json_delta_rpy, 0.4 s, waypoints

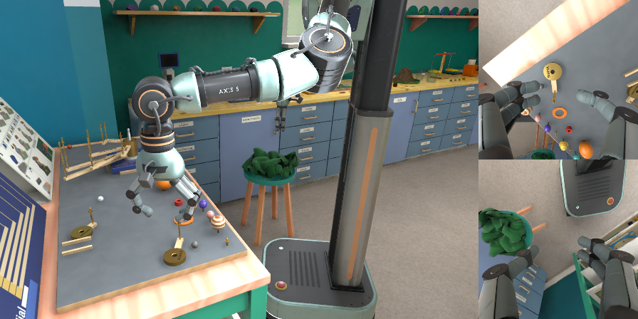R 175 -254 47, 0 -4 -100, 13 99 -4, 60, tips 0 -39 146, 12 38 146, -12 38 146. L 408 623 114, 0 0 -100, 100 -5 0, 51, tips 0 35 131, 12 -33 132, -12 -33 133. Base. Camera 200 1166 477, 10 -91 -39, -99 -12 1

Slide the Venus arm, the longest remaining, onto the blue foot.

{"right": {"position": {"x": -0.2, "y": 0.0, "z": 0.1}, "rotation": {"roll": 0.0, "pitch": -0.1, "yaw": 0.0}, "thumb": {"thumb_x": 0.0, "thumb_y": 0.2, "thumb_z": 0.1}, "index": {"index_x": 0.0, "index_y": 0.5, "index_z": 0.1}, "middle": {"middle_x": 0.0, "middle_y": 0.5, "middle_z": 0.1}}, "left": {"position": {"x": -15.1, "y": 4.4, "z": -64.7}, "rotation": {"roll": 0.0, "pitch": -0.3, "yaw": 1.7}, "thumb": {"thumb_x": 0.0, "thumb_y": 0.2, "thumb_z": 0.1}, "index": {"index_x": 0.0, "index_y": 0.1, "index_z": 0.1}, "middle": {"middle_x": 0.0, "middle_y": 0.1, "middle_z": 0.1}}, "base": {"forward": 0.1, "left": 0.0, "turn_left": 0.0}}
